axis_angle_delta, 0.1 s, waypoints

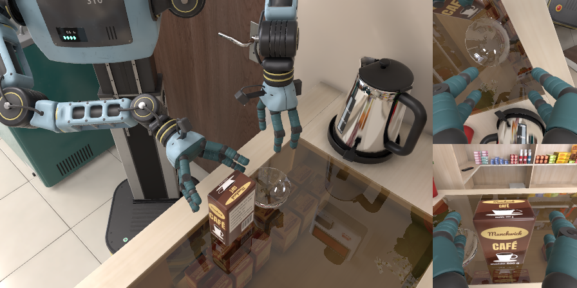R 481 302 135, 70 66 -26, 69 -72 0, 112, tips 19 -66 131, 19 67 131, -19 66 131, -19 -66 131. L 357 436 141, 18 5 -98, -95 -25 -19, 69, tips 19 43 131, 19 -43 131, -19 -43 131, -19 43 131. Camera 931 310 756, -67 -1 -75, 2 100 -3

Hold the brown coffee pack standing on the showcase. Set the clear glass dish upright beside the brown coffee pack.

right position: -2.1 -2.0 0.6; rotation: -0.69 -0.53 -0.49 0.4; gripper: 11.2; index: 0.0 0.0 0.0; middle: 0.0 0.0 0.0; ring: 0.0 0.0 0.0
left position: 0.0 0.0 0.1; rotation: 0.90 -0.06 0.43 0.1; gripper: 7.0; thumb: 0.0 0.0 0.0; index: 0.0 0.0 0.0; middle: 0.0 -0.1 0.0; ring: 0.0 0.0 0.0
